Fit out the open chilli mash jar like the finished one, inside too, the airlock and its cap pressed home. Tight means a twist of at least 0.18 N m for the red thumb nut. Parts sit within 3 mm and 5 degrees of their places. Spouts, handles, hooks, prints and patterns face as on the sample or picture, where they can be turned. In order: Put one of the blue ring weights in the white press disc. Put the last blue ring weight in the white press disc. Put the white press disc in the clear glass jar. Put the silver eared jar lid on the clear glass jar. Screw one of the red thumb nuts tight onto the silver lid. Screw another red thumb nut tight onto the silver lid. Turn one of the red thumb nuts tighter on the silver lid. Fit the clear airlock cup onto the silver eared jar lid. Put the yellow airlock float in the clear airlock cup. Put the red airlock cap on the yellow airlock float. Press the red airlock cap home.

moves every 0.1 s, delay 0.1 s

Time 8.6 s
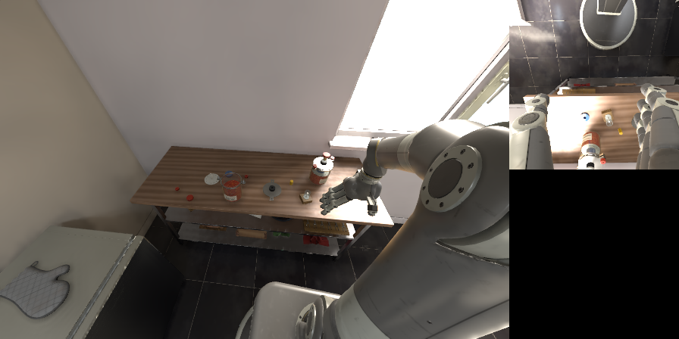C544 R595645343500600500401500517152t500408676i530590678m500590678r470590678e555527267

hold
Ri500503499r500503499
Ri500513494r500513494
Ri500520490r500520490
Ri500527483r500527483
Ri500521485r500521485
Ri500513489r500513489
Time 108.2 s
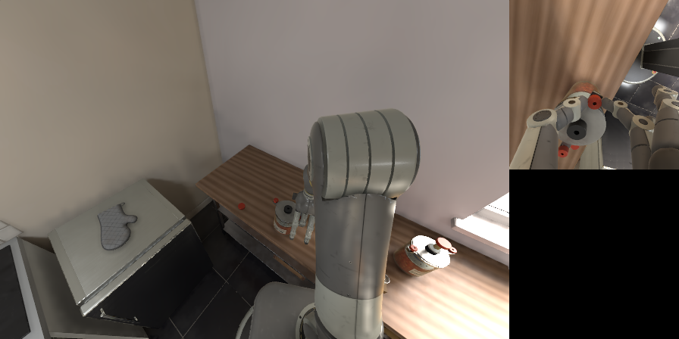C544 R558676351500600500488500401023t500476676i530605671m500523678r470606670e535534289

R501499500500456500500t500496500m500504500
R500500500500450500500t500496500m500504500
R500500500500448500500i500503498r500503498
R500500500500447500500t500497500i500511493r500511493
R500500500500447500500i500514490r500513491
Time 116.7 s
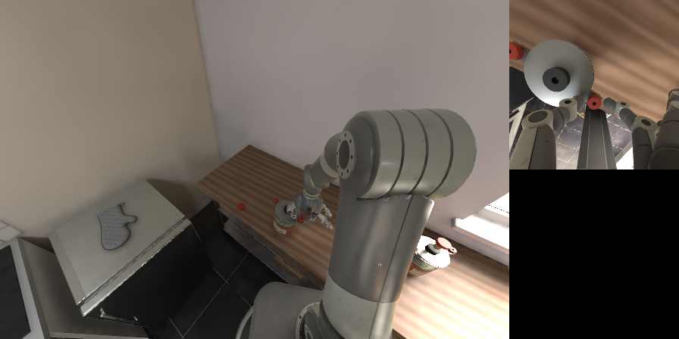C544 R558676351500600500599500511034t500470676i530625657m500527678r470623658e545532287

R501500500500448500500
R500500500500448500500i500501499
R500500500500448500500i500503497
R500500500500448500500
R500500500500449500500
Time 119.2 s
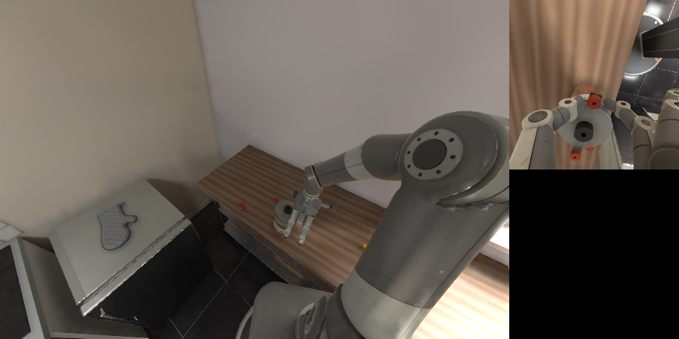C544 R558676351500600500451500413034t500470676i530622659m500527678r470624657e566533285

R500499500500504500500t500506500m500495500
R500499500500509500500m500495500
R500500500500516500500t500506500i500503497m500494500
R500500500500529500500t500502499m500498499
R500500500500542500500t500504499i500501499m500494498r500496504
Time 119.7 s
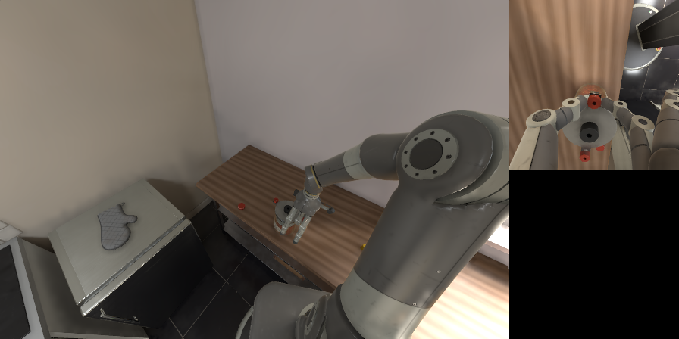C544 R558676351500600500422500437023t500476676i530621661m500522678r470624657e564533285

R500500500500548500500i500498502r500493506
R500500500500551500500t500504499i500496503m500494498r500493506
R500500500500552500500i500496503m500494498r500493505
R500500500500552500500r500493505
R500500500500553500500i500495504r500493505
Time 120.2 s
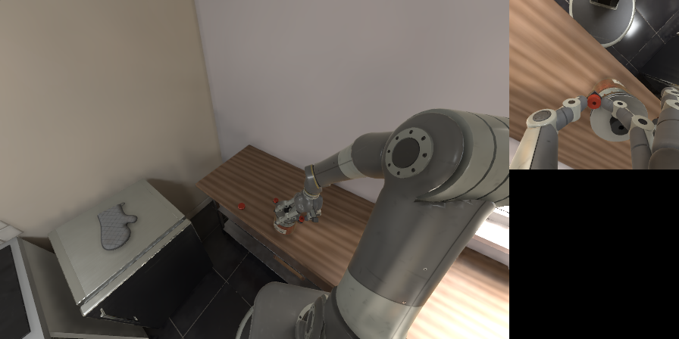C544 R558676351500600500402500521021t500477676i530616664m500521678r470615665e559533286

R500500500500553500500i500495504r500493505
R500500500500552500500i500497502r500494504
R500500500500552500500i500501499
R500500500500552500500
R500500500500552500500
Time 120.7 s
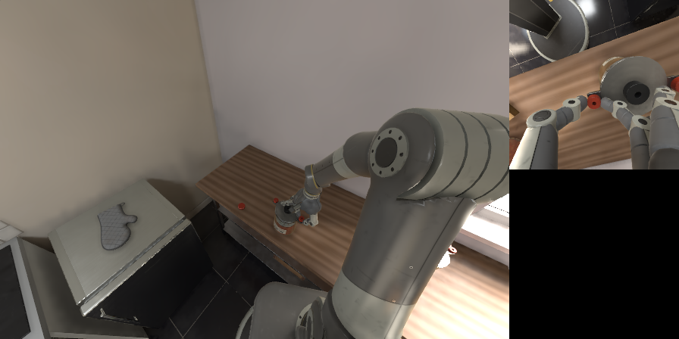C544 R558676351500600500477500597021t500477676i530610669m500521678r470607670e554532287

R500500500500552500500
R500500500500552500500
R500500500500552500500
R500500500500552500500
R500500500500552500500
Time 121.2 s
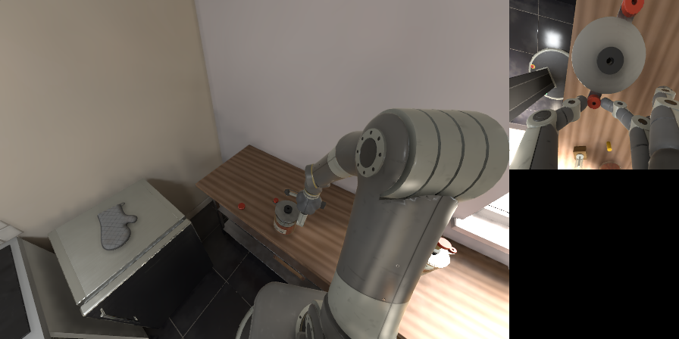C544 R558676351500600500571500571021t500477676i530610669m500521678r470607670e549532287

R500500500500552500500
R500500500500552500500
R500500500500552500500
R500500500500552499500
R500500500500552499500
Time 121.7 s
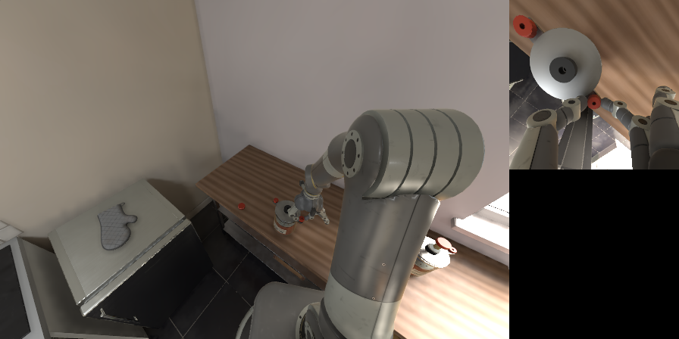C544 R558676351500600500597500477021t500477676i530610669m500521678r470607670e544533288

R500500500500552500500
R500500500500553500500
R500500500500553500500
R500500500500552500500
R500500500500553500500
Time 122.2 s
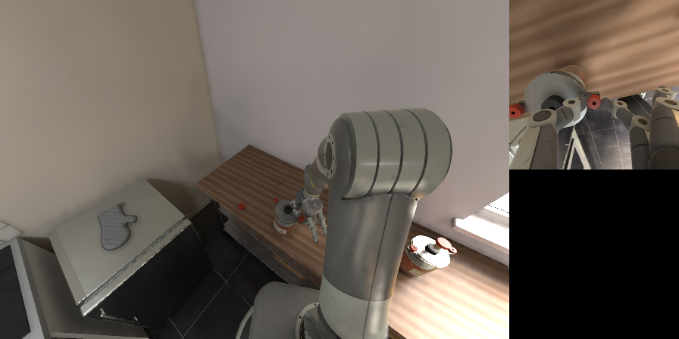C544 R558677351500600500531500405021t500477676i530610669m500521678r470607670e538533288

R500500500500553500500
R500500500500546500500
R500500500500536500500
R500500500500521500500e488503502
R500500500499507500500
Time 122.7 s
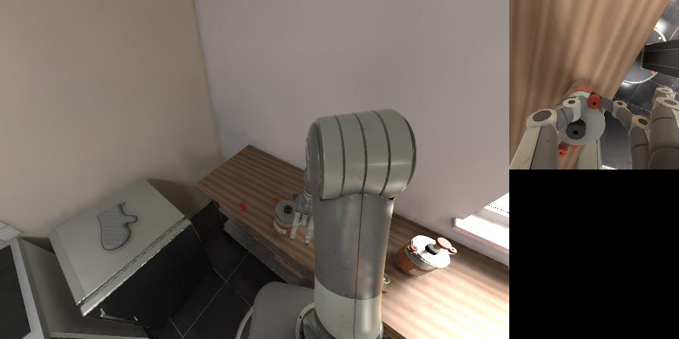C544 R558677351499600500466500406021t500477676i530610669m500521678r470607670e532535289

hold
R500500500500500500500
hold
R500500500m500495499r500499501
R500500500500498500500t500502499i500502499m500498499r500499500
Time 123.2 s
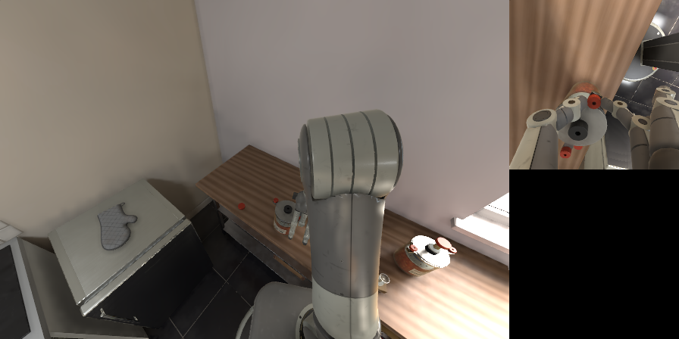C544 R558677351499600500465500406021t500477676i530610669m500521678r470607670e531535290

R500500500500495500500t500499500i500501500m500501500r500500499
R500500500500485500500t500498500m500502500r500501499
R500499500500471500500t500497500m500503500
R500499500500458500500t500496500m500504500
R500500500500449500500t500496500i500503498r500503498
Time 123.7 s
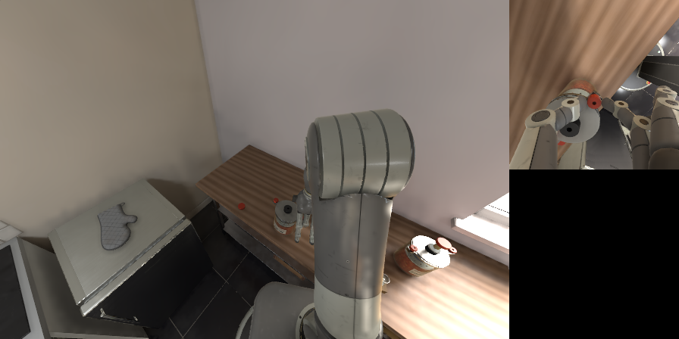C544 R558676351500600500518500402029t500473676i530610669m500525678r470607670e534534289

R500500500500447500500i500508494r500510494
R500499500500447500500t500498500i500507495m500501500r500512491
R500500499500447500500i500506495m500501500r500511491
R500500500500447501500i500506495r500505496
R500500500500448501500i500508493r500509492
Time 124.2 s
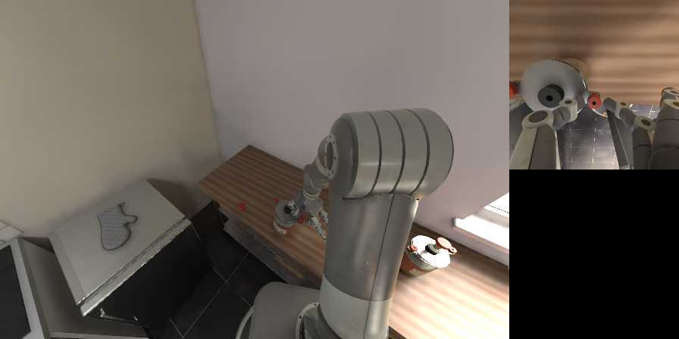C544 R558676351500600500594500466033t500471676i530620661m500527678r470618663e541533288

R501500500500448500500
R500500499500448500500r500505496
R500499500500447501500r500504496
R500500500500447501500r500503497
R500500500500448500500r500501499
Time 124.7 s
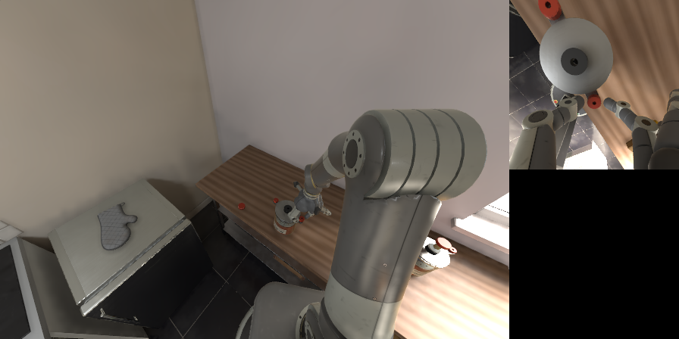C544 R558676351500600500584500555033t500471676i530625657m500527678r470624657e547532287

R500500500500448500500
R500500500500448500500
R501500500500448500500
R501500500500447500500
R500499500500447500500
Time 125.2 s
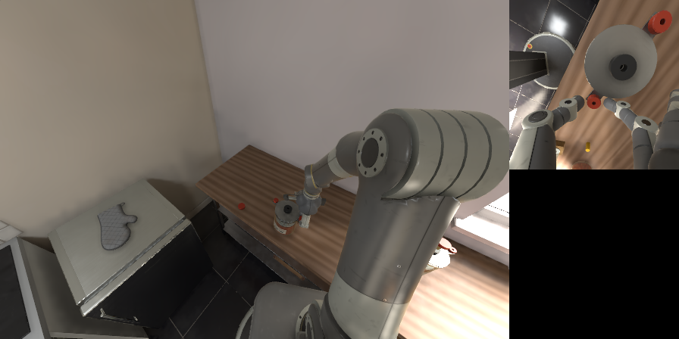C544 R558676351500600500486500599033t500471676i530625657m500527678r470625657e552532287

R500500500500448501500
R500500500500448501500
R500500500500448500500
R500500500500448500500
R500500500500447500500
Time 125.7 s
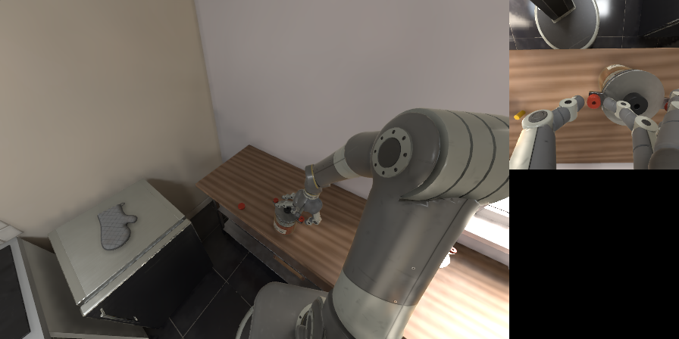C544 R558676351500600500413500549033t500471676i530625657m500527678r470625657e557532286

R500500500500448500500
R500500499500455500500
R500500500500465500500
R500500500500479500500
hold
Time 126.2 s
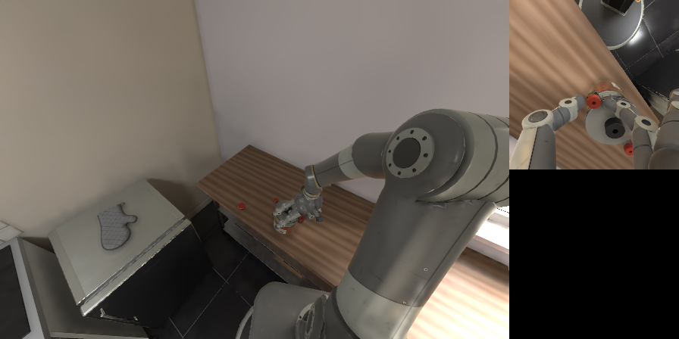C544 R558676351500600500403500476033t500471676i530625657m500527678r470625657e560533286

R500500500500499500500
R500500500
Rt500502500m500498500
R501500500500503500500t500505500m500495500
R500500500500506500500t500505500
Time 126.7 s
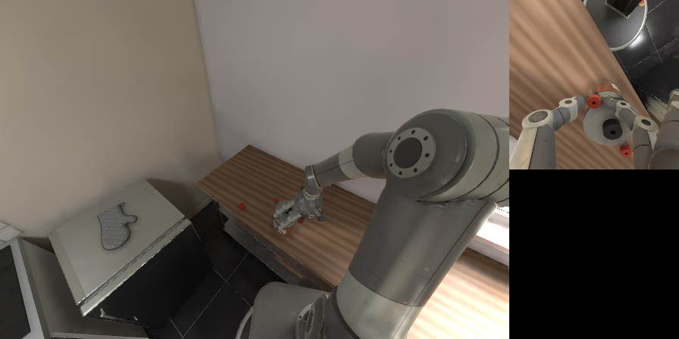C544 R558676351500600500402500478028t500473676i530625657m500524678r470625657e560533286

R500500500500510500500t500505500m500495500
R500500500500516500500t500505500m500495500
R500500500500527500500t500503499i500499501m500496499r500499501
R500500499500539500500t500503499i500494505m500494498r500494505
R500500499500547500500i500493506r500493506
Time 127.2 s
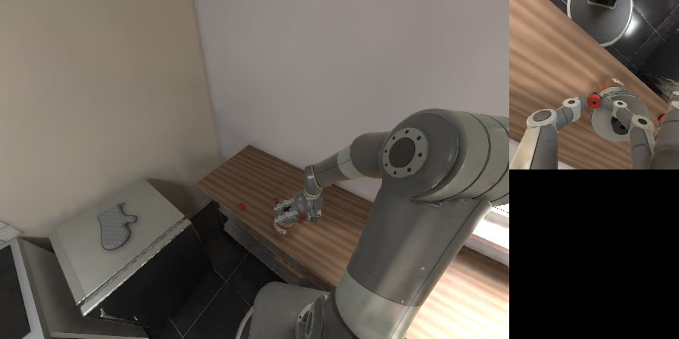C544 R558676351500600500405500530022t500476676i530621660m500522678r470621660e558532286

R500500500500551500500t500505499i500492506m500493498r500492506
R500500500500552500500i500492506r500492506
R500500500500553500500i500492506r500492506
R500500500500549500500i500492505r500492505
R500500500500540500500
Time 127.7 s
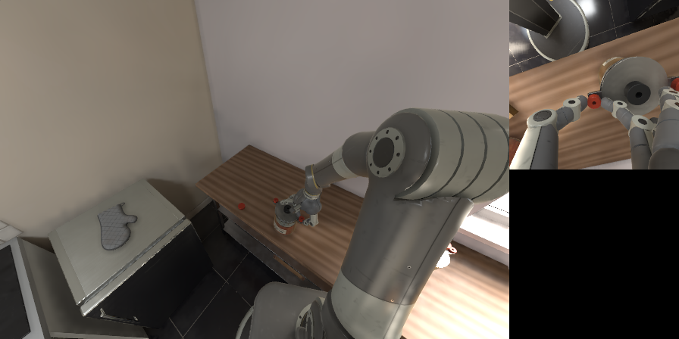C544 R558677351500600500464500593021t500477676i530610668m500521678r470610668e554532287

R500500500500528500500i500496502r500496502
R500500500500513500500i500497502r500497502
R500500500500503500500
hold
hold
R500500500500503500500t500507498i500501499m500489497r500501499
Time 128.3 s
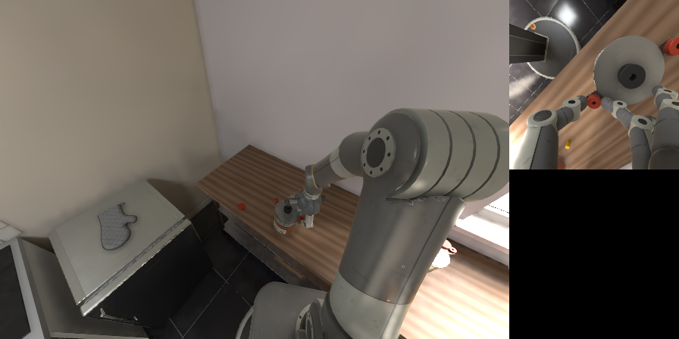C544 R558677351500600500489500599021t500477676i530605671m500521678r470605671e552532287

R500500500500508500500t500515494i500502499m500477491r500502499
R500500500500521500500t500524489i500499500m500465482r500499500
R500500500500535500500t500526488i500495503m500462480r500495503
R500500500500544500500i500493504r500493504
R500500500500548500500t500526488i500493504m500462480r500493504
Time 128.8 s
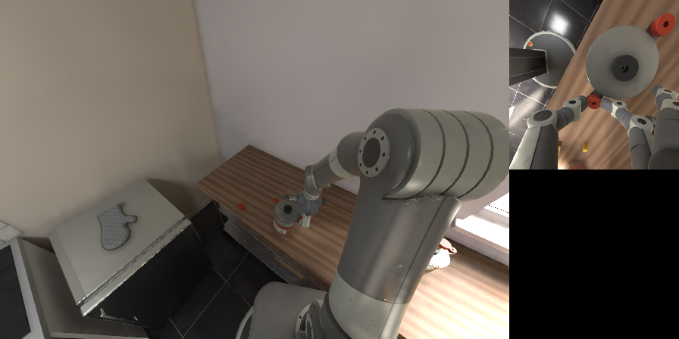C544 R558677351500600500530500595018t500478675i530603672m500520678r470603672e550532287

R500499500500550500500i500494503r500494503
R500499500500549500500m500461480
R500500500500541500500
R500500500500529500500
R500499500500515500500i500498501r500498501
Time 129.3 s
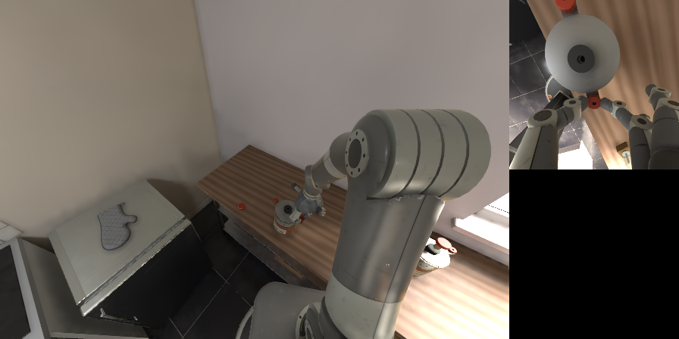C544 R558677351500600500594500535018t500478675i530596676m500520678r470596676e546532287

R500499500500505500500
hold
hold
R500500500500498500500t500513495m500479492
R500499500500496500500t500499500i500501500m500499500r500501500
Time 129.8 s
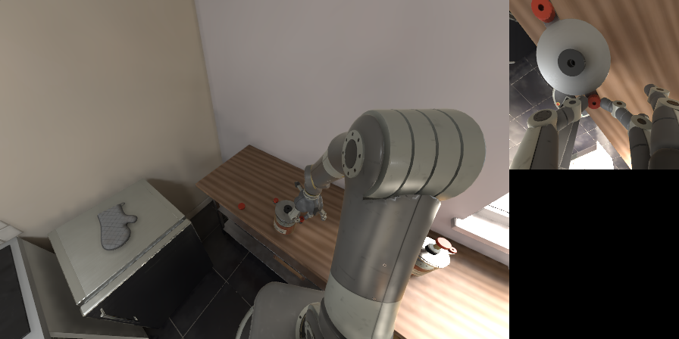C544 R558677351500600500595500531018t500478675i530595676m500520678r470595676e546532287

R500499500500494500500t500498500m500501500
R500500500499491500500t500498500m500502500
R500500500499480500500t500497500i500499500m500503500r500499500
R500499500500467500500t500495500i500508496m500505500r500508496
R500499500500458501500i500516491r500516491
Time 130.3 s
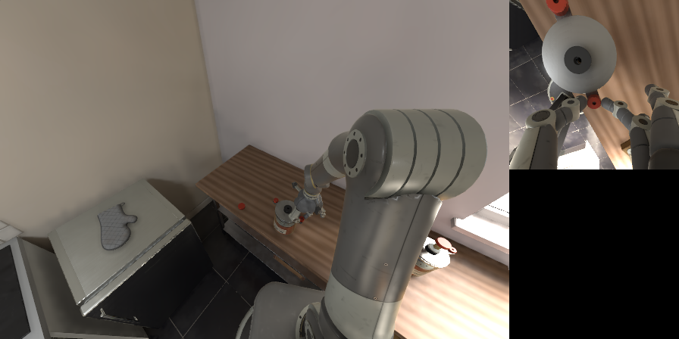C544 R558676351500600500579500561027t500474676i530597676m500524678r470597676e547532287

R501499499500453501500i500521487r500521487
R501500500500452500500i500518487r500518487
R500500500500453500500i500512491r500512490
R499500500500460500500i500508493r500508493
R500500500500470500500
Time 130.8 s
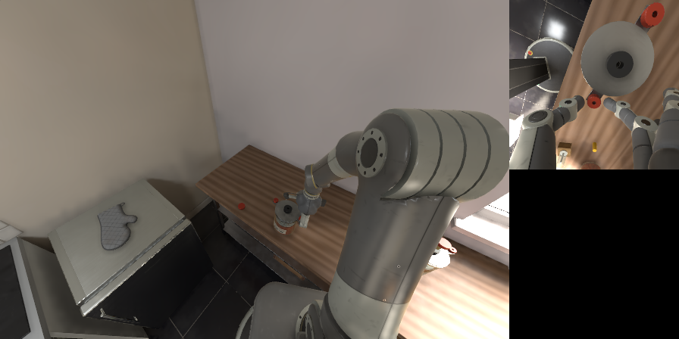C544 R558676351500600500504500600033t500471676i530623659m500527678r470621659e552532287

R500500500500483500500i500502498r500503498
Ri500505496
hold
Ri500503497
Rt500504500m500495500
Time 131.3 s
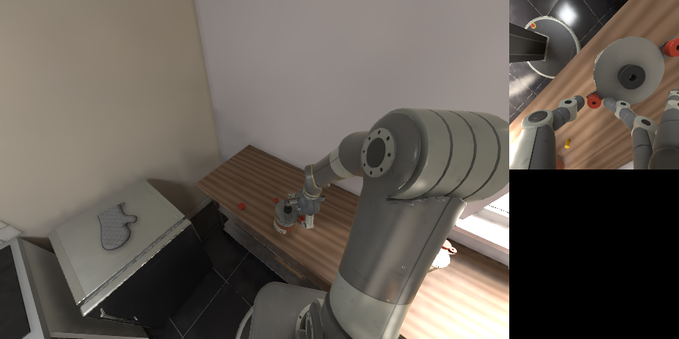C544 R558676351500600500489500599033t500471676i530625657m500527678r470625657e552532287

R500501500500501500500t500510500m500494500
R500501500500502500500t500507500m500494500
R500501500500504500500t500505500m500494500
R500500500500508500500t500501499m500498499
R500501500500519500500t500512495i500496503m500483493r500498502
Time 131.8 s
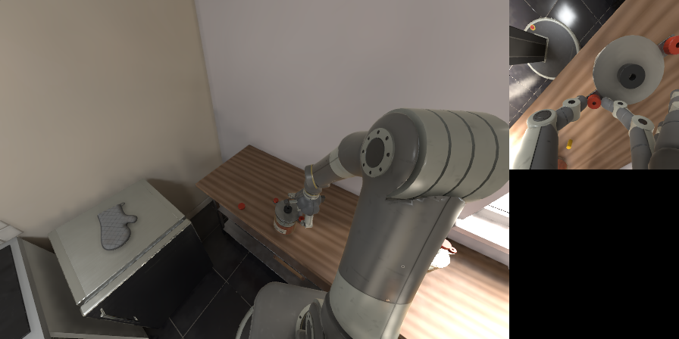C544 R558677351500600500496500600022t500476676i530625657m500522679r470625657e552532287

R501501500500531500500t500522491i500493506m500468485r500494505
R500500500500535500500t500528487i500493506m500459478r500491508
R500499500500535500500t500528487i500492506r500492507
R500499500500531500500i500492506m500459478r500492506
R500499500500525500500i500492506r500493505
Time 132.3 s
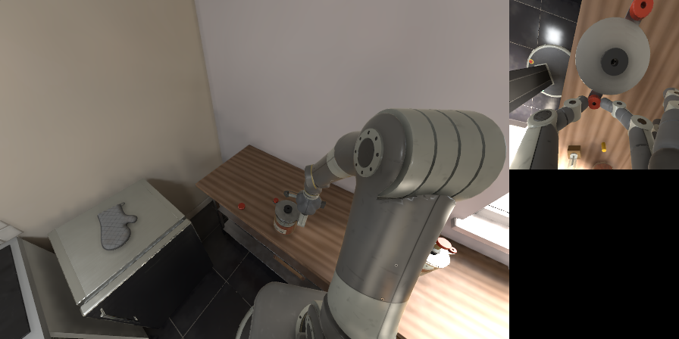C544 R558677351500600500555500584018t500479675i530614665m500520677r470614666e549532287

R500499500500514500500i500492505m500460478r500495503
R500499500500505500500i500492505r500499501
Ri500492505
Ri500492505
hold
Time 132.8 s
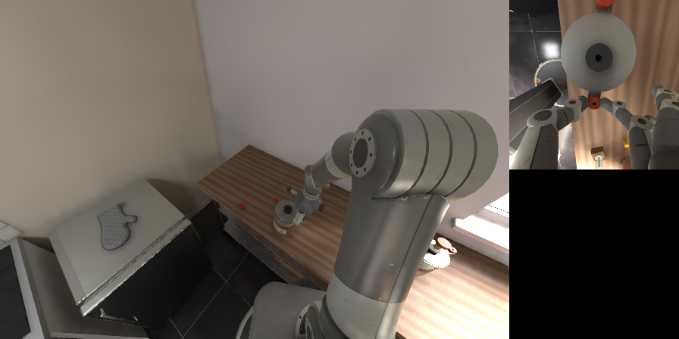C544 R558677351500600500565500576018t500479675i530602673m500520677r470606671e548532287

hold
hold
hold
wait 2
R500499500500523500500
R500499500500543500500
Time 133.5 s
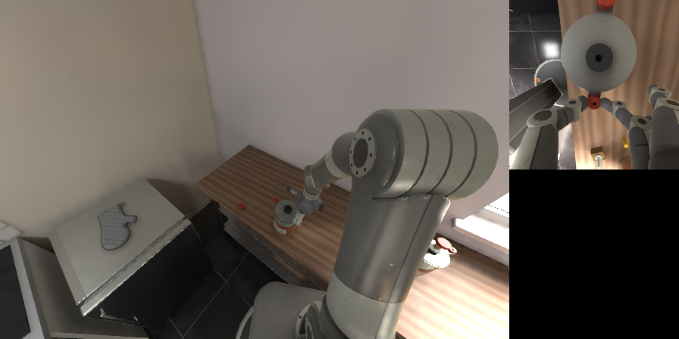C544 R558677351500600500575500566018t500479675i530599675m500520677r470607671e548532287

R500499500500531500500
R500499500500511500500
hold
R500499500500501500500
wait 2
R500499500500499500500t500515494m500477490r500501500
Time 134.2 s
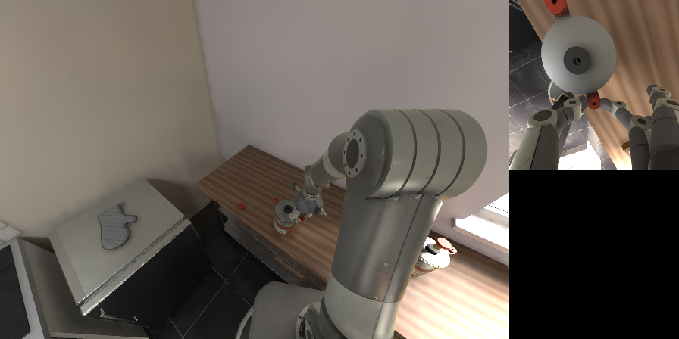C544 R558677351500600500591500542018t500479675i530599675m500520677r470607671e546532287

R500499500500496500500t500501500m500497500
R501499500500495500500t500499500m500501500
R501499500500492500500t500498500m500502500r500500501
R500499500500480500500t500497499m500503499r500498502
R500498500500468500500t500496500i500506497m500505500r500503498
